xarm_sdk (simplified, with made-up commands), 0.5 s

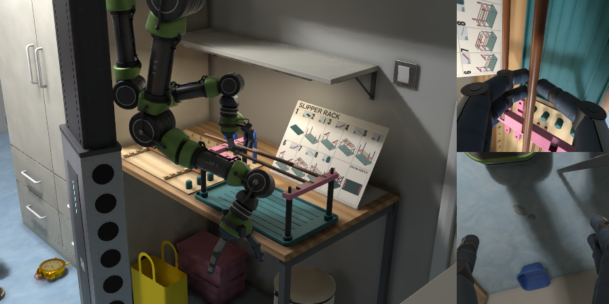R 152 -407 79, 0 0 -100, 100 0 0, 126, tips 0 -75 146, 12 74 147, -12 74 147. L 406 10 219, 50 10 -86, -82 -26 -50, 7, tips 0 12 144, 12 -12 146, -12 -12 146. Base. Camera -502 -1652 1007, 42 82 -39, 89 -45 0
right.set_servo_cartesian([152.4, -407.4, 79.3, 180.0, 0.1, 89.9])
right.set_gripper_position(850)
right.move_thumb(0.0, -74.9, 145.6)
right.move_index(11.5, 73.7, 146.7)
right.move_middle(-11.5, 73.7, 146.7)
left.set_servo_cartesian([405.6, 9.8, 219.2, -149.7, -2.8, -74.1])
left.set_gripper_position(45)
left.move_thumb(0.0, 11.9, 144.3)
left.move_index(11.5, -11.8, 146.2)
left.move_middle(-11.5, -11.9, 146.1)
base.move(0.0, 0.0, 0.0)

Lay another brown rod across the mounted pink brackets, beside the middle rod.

right.set_servo_cartesian([152.4, -408.0, 78.9, 180.0, 0.0, 89.9])
right.move_index(11.5, 73.6, 146.8)
right.move_middle(-11.5, 73.6, 146.8)
left.set_servo_cartesian([384.9, -71.5, 209.4, -149.8, 0.3, -75.0])
left.set_gripper_position(0)
left.move_thumb(0.0, 1.1, 139.6)
left.move_index(11.5, -2.5, 142.5)
left.move_middle(-11.5, -3.0, 142.5)
